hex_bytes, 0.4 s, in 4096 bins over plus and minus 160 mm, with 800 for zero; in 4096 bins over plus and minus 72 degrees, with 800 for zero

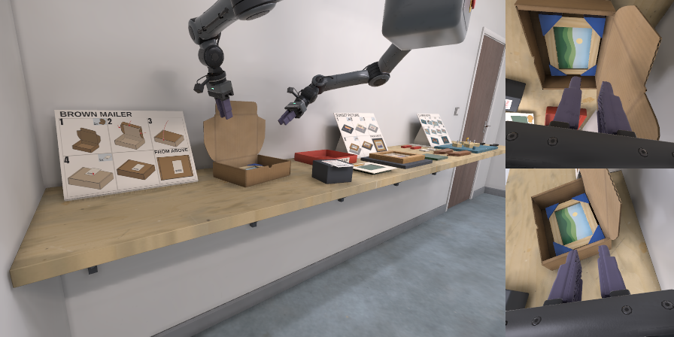R 148 55 1223, -65 62 -45, -55 2 83, 24. L -100 22 968, 20 91 36, -64 -16 75, 24. Base. Camera 1179, 0 23 97, 100 -2 0

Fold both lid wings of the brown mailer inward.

A67A1F93889C798750BEEA7AA7D7638938C7734BED800800800
